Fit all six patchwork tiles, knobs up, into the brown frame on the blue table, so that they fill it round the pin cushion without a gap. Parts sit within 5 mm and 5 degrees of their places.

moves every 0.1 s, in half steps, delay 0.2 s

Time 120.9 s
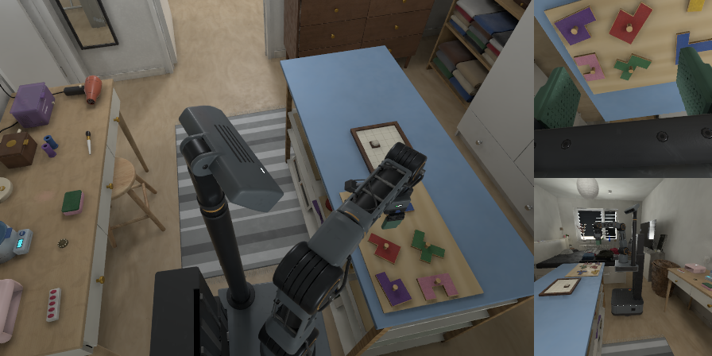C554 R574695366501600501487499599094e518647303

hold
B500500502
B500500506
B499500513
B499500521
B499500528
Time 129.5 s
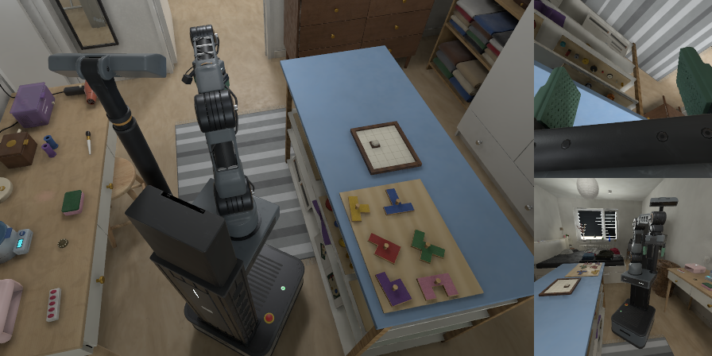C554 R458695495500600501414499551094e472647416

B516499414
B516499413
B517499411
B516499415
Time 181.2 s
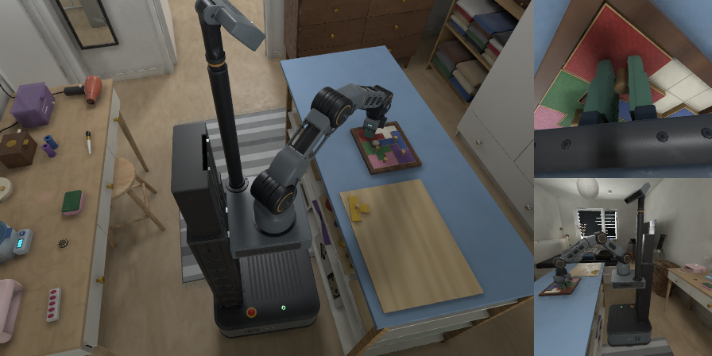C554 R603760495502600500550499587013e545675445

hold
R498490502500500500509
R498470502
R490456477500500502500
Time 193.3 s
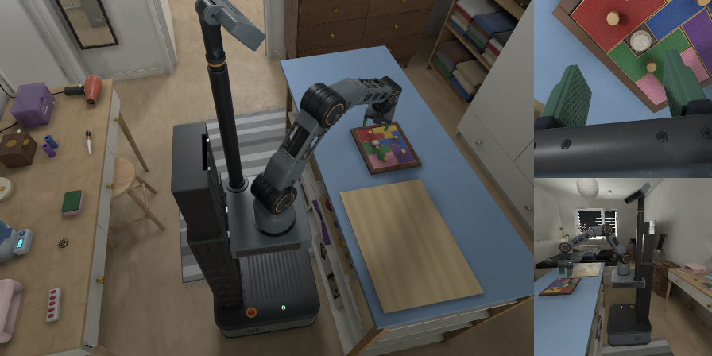C554 R603737486506598518594500467070e536659431

done
